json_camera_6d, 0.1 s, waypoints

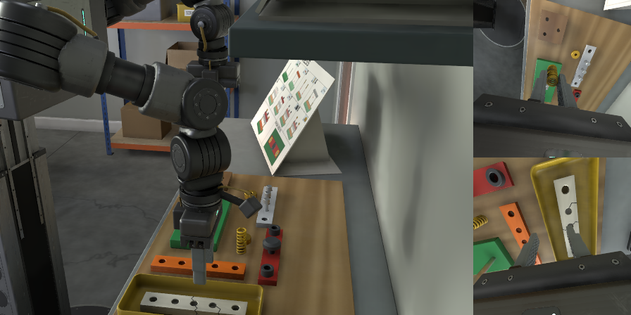R -56 184 849, 0 92 40, -15 40 -91, 50. L -51 -94 1137, 0 92 40, 99 6 -14, 19. Base. Camera 588, 1 -92 -40
{"right": {"position": [-0.056, 0.184, 0.849], "rotation": [0.989, 0.063, -0.136, -0.150, 0.397, -0.906], "gripper": 0.050}, "left": {"position": [-0.051, -0.094, 1.137], "rotation": [0.154, -0.397, 0.905, 0.988, 0.064, -0.140], "gripper": 0.019}, "base": [0.000, 0.000, 0.000]}

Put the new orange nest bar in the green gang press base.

{"right": {"position": [-0.056, 0.178, 0.924], "rotation": [0.988, 0.067, -0.141, -0.156, 0.394, -0.906], "gripper": 0.050}, "left": {"position": [-0.050, -0.095, 1.137], "rotation": [0.146, -0.398, 0.906, 0.989, 0.063, -0.132], "gripper": 0.015}, "base": [0.001, 0.000, 0.000]}
